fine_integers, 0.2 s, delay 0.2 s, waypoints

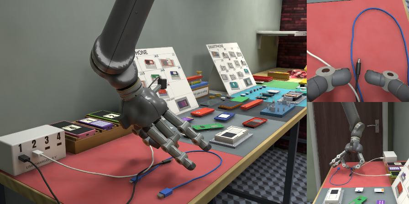R 511 37 868, -14 -49 -86, -98 18 6, 19, tips 0 -22 158, 30 124 157, 0 20 160, -30 123 159. Camera 52 652 1161, 61 -76 -22, -78 -62 1
51083,3718,86781,17303,-20327,3960,1929,0,-2210,15807,3034,12426,15723,0,2049,15982,-3034,12274,15881

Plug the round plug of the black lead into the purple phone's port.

50864,3946,85566,17323,-20327,3925,1887,0,-2203,15737,3034,12343,15790,0,2054,15974,-3034,12493,15671
